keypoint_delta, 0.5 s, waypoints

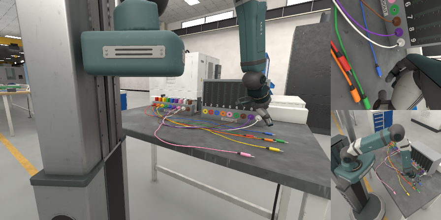R 453 200 636, 41 86 -30, 43 11 90, 11, tips 18 28 106, 18 65 107, 6 43 74. Base. Camera 260, 0 20 98, 100 0 0

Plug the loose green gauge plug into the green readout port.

R519524460483509505498502507t500500500i500500500m500500500 B500500500
